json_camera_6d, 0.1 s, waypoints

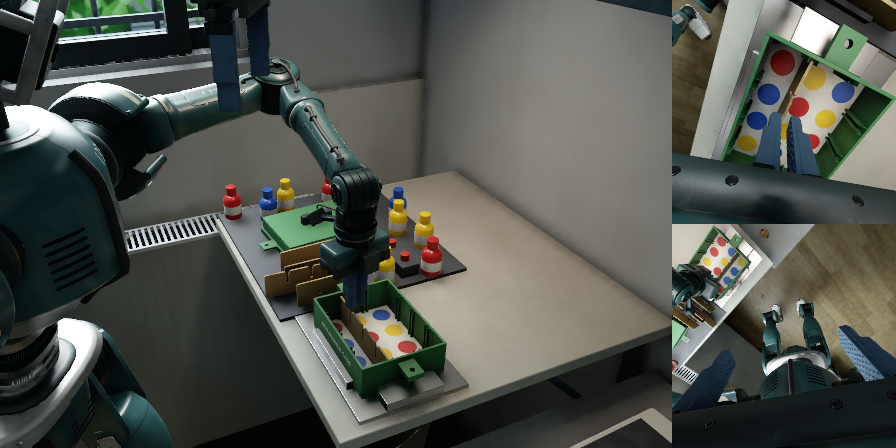R -93 -148 641, 1 87 49, -13 49 -86, 110. L 33 129 1060, 1 87 49, 81 -29 50, 8. Base. Camera 1597, -1 -87 -49
{"right": {"position": [-0.093, -0.148, 0.641], "rotation": [0.991, 0.061, -0.120, -0.134, 0.491, -0.861], "gripper": 0.110}, "left": {"position": [0.033, 0.129, 1.060], "rotation": [-0.583, -0.395, 0.710, 0.812, -0.295, 0.503], "gripper": 0.008}, "base": [0.000, 0.000, 0.000]}

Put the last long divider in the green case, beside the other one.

{"right": {"position": [-0.093, -0.148, 0.641], "rotation": [0.991, 0.060, -0.120, -0.134, 0.491, -0.861], "gripper": 0.110}, "left": {"position": [0.018, 0.114, 1.084], "rotation": [-0.748, -0.322, 0.581, 0.664, -0.376, 0.647], "gripper": 0.009}, "base": [0.000, 0.000, 0.000]}
